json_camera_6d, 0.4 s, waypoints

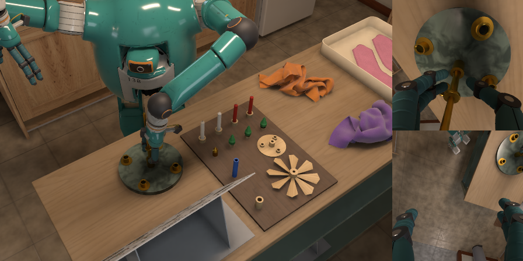R -493 -172 1156, 0 67 74, 84 41 -37, 126, tips 0 -75 146, 12 74 147, -12 74 147. L -146 74 1323, -21 61 77, 25 79 -56, 28, tips 0 22 145, 12 -22 146, -12 -23 146. Base. Camera 1115, 0 -67 -74
{"right": {"position": [-0.493, -0.172, 1.156], "rotation": [0.549, -0.623, 0.557, 0.836, 0.407, -0.369], "gripper": 0.126, "thumb": [0.000, -0.075, 0.146], "index": [0.012, 0.074, 0.147], "middle": [-0.012, 0.074, 0.147]}, "left": {"position": [-0.146, 0.074, 1.323], "rotation": [0.947, -0.072, 0.314, 0.246, 0.792, -0.559], "gripper": 0.028, "thumb": [0.000, 0.022, 0.145], "index": [0.012, -0.022, 0.146], "middle": [-0.012, -0.023, 0.146]}, "base": [0.000, 0.000, 0.000]}

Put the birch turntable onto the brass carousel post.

{"right": {"position": [-0.493, -0.172, 1.156], "rotation": [0.549, -0.623, 0.557, 0.836, 0.407, -0.369], "gripper": 0.126, "thumb": [0.000, -0.075, 0.146], "index": [0.012, 0.074, 0.147], "middle": [-0.012, 0.074, 0.147]}, "left": {"position": [-0.121, 0.067, 1.323], "rotation": [0.944, -0.071, 0.322, 0.250, 0.791, -0.558], "gripper": 0.029, "thumb": [0.000, 0.023, 0.145], "index": [0.012, -0.022, 0.147], "middle": [-0.012, -0.023, 0.146]}, "base": [0.000, 0.000, 0.000]}
